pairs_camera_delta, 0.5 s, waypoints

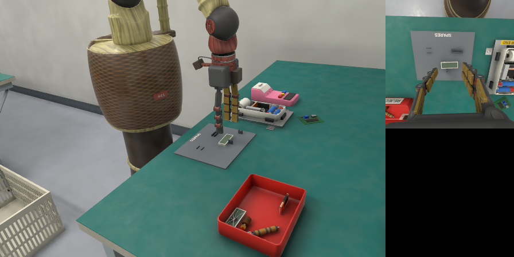R 97 -22 873, 8 86 50, 50 -47 73, 68. Base. Camera 482, -9 -87 -48

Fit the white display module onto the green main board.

position x=+3 y=+41 z=+22 rotation rx=-0.3 ry=+0.4 rz=+0.4 | base forward=+0 left=+0 turn_left=+0.0
